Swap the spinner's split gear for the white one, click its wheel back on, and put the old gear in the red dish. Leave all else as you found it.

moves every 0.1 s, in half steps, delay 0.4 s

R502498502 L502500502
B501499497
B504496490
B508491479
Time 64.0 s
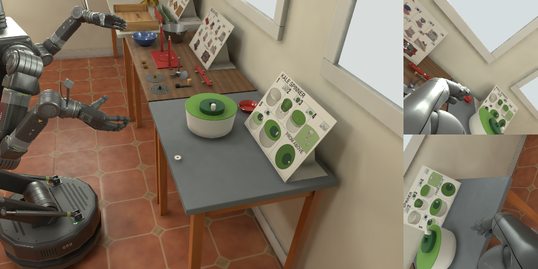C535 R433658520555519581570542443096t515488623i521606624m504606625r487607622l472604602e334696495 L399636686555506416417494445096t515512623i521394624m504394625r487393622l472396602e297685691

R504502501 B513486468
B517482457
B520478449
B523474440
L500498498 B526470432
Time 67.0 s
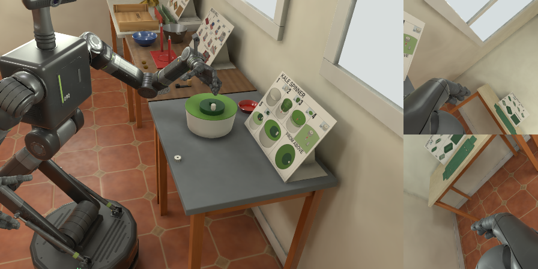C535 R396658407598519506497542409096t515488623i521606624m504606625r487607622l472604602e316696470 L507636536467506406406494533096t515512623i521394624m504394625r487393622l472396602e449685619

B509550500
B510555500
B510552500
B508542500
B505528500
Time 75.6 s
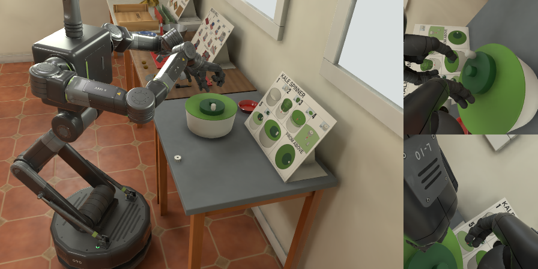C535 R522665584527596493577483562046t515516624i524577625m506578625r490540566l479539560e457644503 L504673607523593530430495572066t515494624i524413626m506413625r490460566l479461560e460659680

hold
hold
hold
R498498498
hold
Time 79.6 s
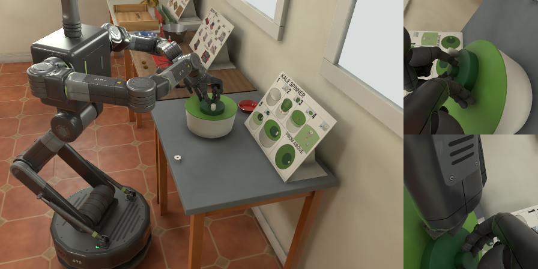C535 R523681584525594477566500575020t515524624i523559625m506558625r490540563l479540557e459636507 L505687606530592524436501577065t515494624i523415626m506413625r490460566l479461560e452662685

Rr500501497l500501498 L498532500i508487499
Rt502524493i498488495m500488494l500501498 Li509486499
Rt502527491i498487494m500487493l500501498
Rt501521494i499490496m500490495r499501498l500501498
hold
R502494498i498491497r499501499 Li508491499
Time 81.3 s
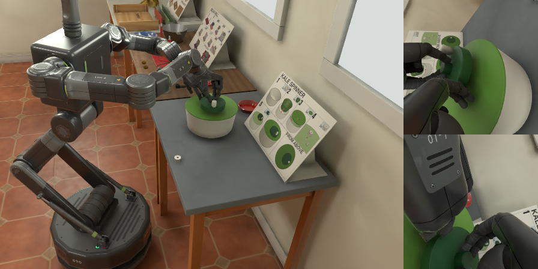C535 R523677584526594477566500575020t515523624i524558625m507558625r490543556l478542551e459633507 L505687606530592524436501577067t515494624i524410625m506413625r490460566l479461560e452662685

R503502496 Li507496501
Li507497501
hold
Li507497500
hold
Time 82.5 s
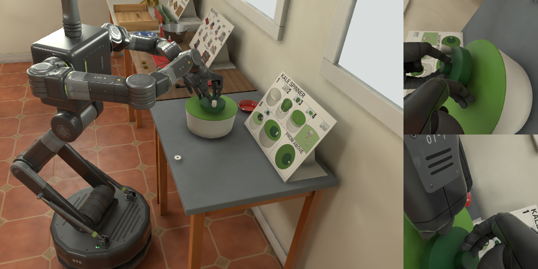C535 R523675584526594477566500575019t515524624i524558625m506558625r490543556l478542551e459631507 L505687606530592524436501577067t515494624i524411625m506413625r490460566l479461560e452662685

R539490389500492500500t501520495e484502436 L498458498t500491500i499511500m500510500
R528520393500492500500e482516437 L501440494505496503500t500488500i496510500m500512500
R516552403500492500500e480532439 L505432485502482500500t500496500i497510500m500505500
R506576420500492500500t501520495 L516436471498470498500t500497500i499505500m500504500e562480447
R499598436500492500500 L533448458498464498500t500497500i500504500e572468435
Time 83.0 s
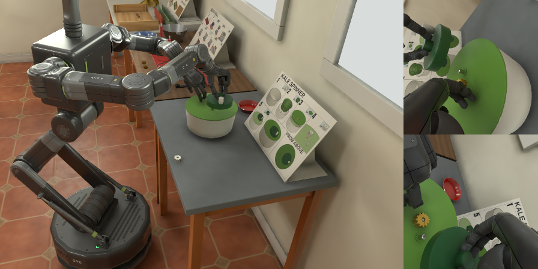C535 R532665566527594479563500578020t516524624i524559625m506558626r490543556l478542551e456629494 L505686607526593526436496577063t515492624i527412626m506415625r490460566l479461560e455661683

R496606450500492500500 L549466451499462496500i500502499m500503499r500500499l500500499e571458433
R492608468500494500500 L558492444499464496500t500501500m500501500r499500500l501500500e563464431
R492600480500496500500 L560510447497466495500t500499500l501500500e552468437
R491582492500496500500 L550522457498470498500l500500501e537478448
R493562496 L537524469498478498500e524486462
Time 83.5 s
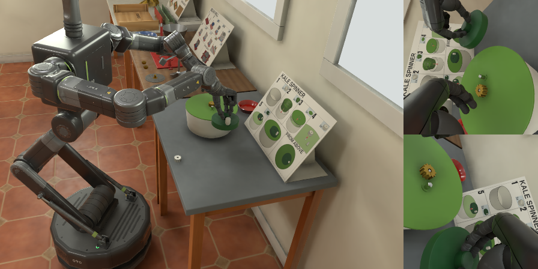C535 R535681547528594481557500582020t516523624i524559625m506558625r490543556l478542551e451639482 L509672601521593531423497564043t515483625i524424626m506425625r490460566l479461560e469655671

R494534501500498498500 L520518484498488498500r501500500e512492480
R496512501
L498500500
Rt500520495 Ll500500499
hold
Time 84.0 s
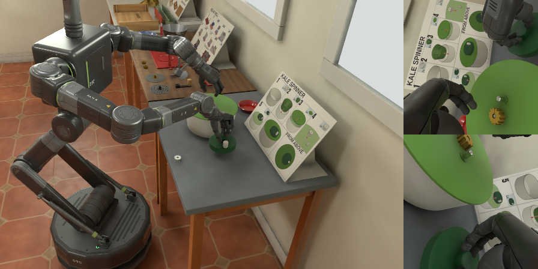C535 R534702543528594482554500584020t516523624i524559625m506558625r490543556l478542551e449649481 L522675591515593534410499543041t515481625i523426625m506426625r489460566l478461560e477650659

hold
hold
R494496501
hold
hold
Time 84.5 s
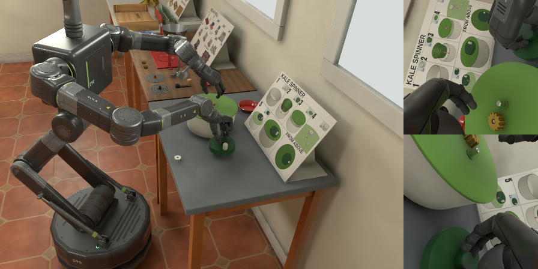C535 R533702543529594482554500584020t515523624i523558625m506558625r490543556l478542551e449649481 L522676591516593534409500542041t515481625i523426625m506426625r491460566l478461559e477650660

hold
R496512499502500502500t500518495i499493497m500492496 L498518498
R494524499503500505500t500515496i499495498m500493497 L499536496
R494532501503500505500t500512497i499496498m500494497 L498544498
R496528501t500510498i499496499m499494498 L498534498t500497500i500501501m500503500
R498522502t500509498m499495498 L498530500t500495500i500504501m500505500
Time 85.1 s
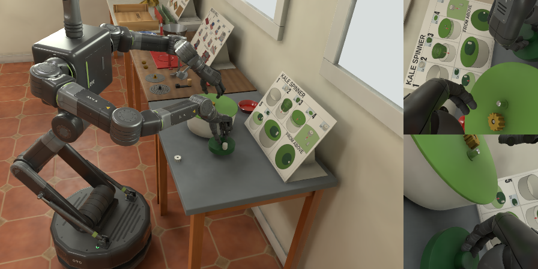C535 R533702544529594482554500584020t515523624i523558625m506558625r490543556l478542551e449650481 L522676591516593534409500542041t515481625i523426625m506426625r491460566l478461559e477650660

R498518500t500507499i499497499m500496498 L498526500t500495500i500504500m500505500
R498512500t500502499i500499499m500498499 L498516500t500495500i500506500m500505500
R496506499t500499500i500500499m501500500 L496508497t500495500i500506500m500505500
Rt500499500i500501500m500501500 Lt500495500i500505500m500505500
Rt500499500i500502500m500502500 Lt500495500i500506500m500505500
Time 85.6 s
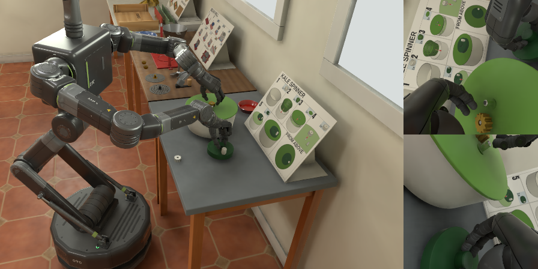C535 R532709544527595483554500584021t514523624i524559625m506559626r490543556l478542551e448653482 L522685590515593534409500542035t515478625i523428626m506429625r491460566l478461559e476654660

Rt500498500i500503500m500503500 Lt500501500i500504500m500501500
Rt500495500i500508501m500508500r500499501l500499501 Lt500495499i500503499m500502499r500500499
Rt500491500i500515501m500516500r500499502 L498500500t501491497i500504498m500503498r500500497l501500497
Rt501494500i500513500r500498506l501498505 Li500503499
Rt501498500i500509500r500499504l501499504 Lt501490498i500505499m500504499r500500497
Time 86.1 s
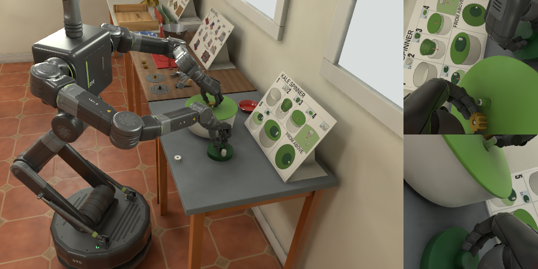C535 R532711544527595483554500584025t514520624i524561625m507561626r490543556l478542551e448654482 L522687590516593534409500542024t515474625i524434626m506435626r491460566l478461559e476654660

Rt501502500l501498504 Lt501491498r500500497l500500498
Rt500503500r500498503l500499504 Li499505499l500500498
R498486498r500498503l500500504 L498492500r499500497l500499498
R498464498r500499503 L496480499
R493444496502498500500t500501500i500499500m499498499r500501503 L500460502500498500500r500499498l500499498
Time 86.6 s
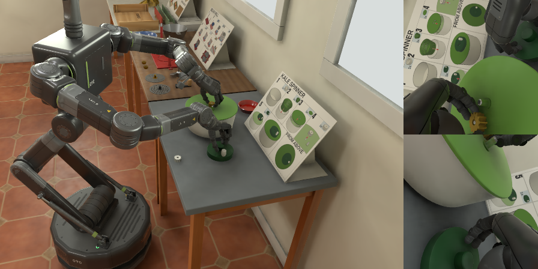C535 R532711544527595483554500584048t515513624i524576625m507577626r490541561l479540555e448654482 L522687590516593534409500542023t515473624i524434626m506436625r491460563l479461556e476654661

R481432492502496502500t500506500i500497500m499496499r500501501l501500499 L503444505
R460434484502494502500t500502500i500498500m500498500r500501501l501500500 L523436519498492500500
R436440475501492504500t500503500i500498500m500499500e473468441 L547442542498486502500r499499499l500499499
R413456466501490504500t500499500m500501500r500500501e458476426 L572458566497480504500
R400476459501490504500e446486422 L584480578497478504500
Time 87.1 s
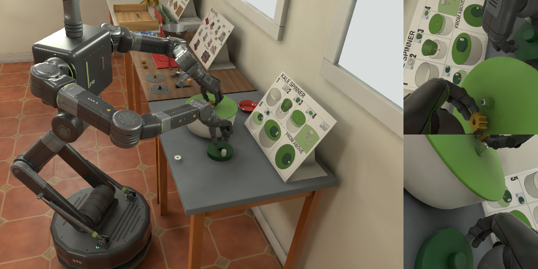C535 R532704544527595484553499585045t515516624i524577626m506576625r490540565l478539559e448650479 L522683591515593534409500542023t515473624i524434626m506436625r490460559l478460553e476651660

R394500458501490504500e438502424 L589504583495478503500
R396520461503490507500e434510432 L590522581496478501500
R400534461503488507500e435514440 L590538581496478501500
R407542465503488505500 L586548577496478501500
R420546470501490504500 L583558574496478501500
